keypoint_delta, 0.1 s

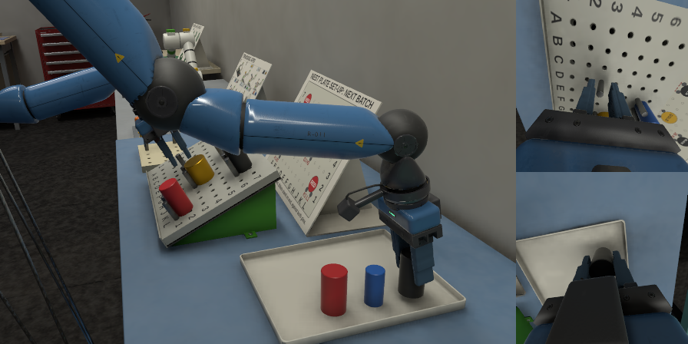R 229 416 648, 19 98 6, 28 0 -96, 40. L -201 367 1084, 40 91 12, 87 -42 25, 27. Base. Camera 474, -1 36 93, 100 4 0

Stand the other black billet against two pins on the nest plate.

R500474500503500491498500509 L484481521499501500498501500 B500500500
